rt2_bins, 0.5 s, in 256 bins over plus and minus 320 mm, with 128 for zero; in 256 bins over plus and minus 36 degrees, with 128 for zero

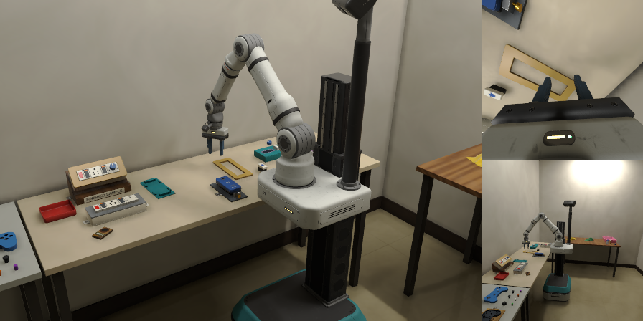R 116 -504 848, 1 0 -100, 58 -82 1, 46. Base. Camera 1077 1235 1697, -49 -77 -41, -84 54 -1

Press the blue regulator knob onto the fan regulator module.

0 77 112 128 128 128 168 149 128 128 128
